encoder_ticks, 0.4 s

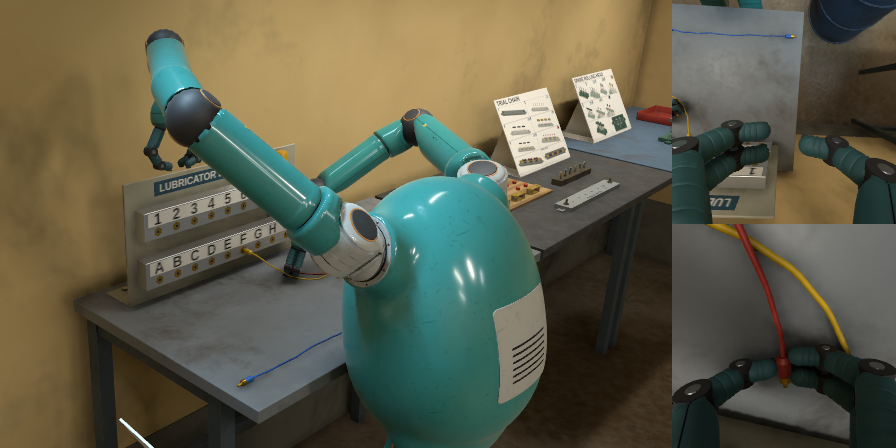R joints 105 55 -111 100 90 -44 -57, 511 -148 1, 19 14 -97, -55 83 1, 9, tips 0 -14 130, 12 12 129, -12 13 131. L joints 144 69 -112 80 132 -106 -56, 439 268 386, -13 1 -99, 1 100 1, 24, tips 0 22 129, 12 -20 130, -12 -20 130. Torso joints 471. Base. Camera -755 1201 861, 60 -72 -36, -75 -65 5
3240,2673,785,3189,3070,1549,1405,9,0,-14,130,12,12,129,-12,13,131,3691,2834,778,2957,3551,846,1411,24,0,22,129,12,-20,130,-12,-20,130,471,0,0,2048

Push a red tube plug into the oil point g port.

3238,2673,783,3188,3064,1552,1408,0,0,0,121,12,1,124,-12,0,124,3691,2833,778,2957,3551,846,1411,24,0,22,129,12,-20,130,-12,-19,130,471,0,0,2048
